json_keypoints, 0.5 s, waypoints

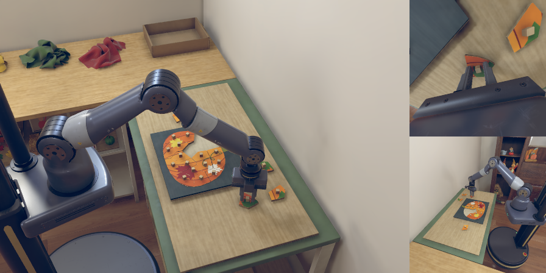R 547 -313 836, 0 0 -100, 78 -62 0, 27. Base. Camera -31 -985 1915, 38 63 -67, 85 -52 0
{"arm": {"points": [546.8, -313.0, 956.5, 528.4, -298.3, 836.5, 565.0, -327.6, 836.4]}, "base": [0.0, 0.0, 0.000]}

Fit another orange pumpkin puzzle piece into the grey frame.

{"arm": {"points": [546.8, -313.1, 956.2, 538.9, -306.7, 836.2, 554.5, -319.2, 836.2]}, "base": [0.0, 0.1, 0.000]}
